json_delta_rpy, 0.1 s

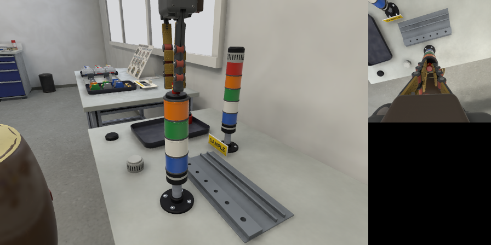R 415 -265 319, -1 0 -100, -56 -83 0, 15. Camera 93 -549 405, 71 58 -39, 63 -77 1

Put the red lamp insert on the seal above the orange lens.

{"arm": {"position": {"x": -0.6, "y": 0.3, "z": 0.3}, "grip": 0.23}}
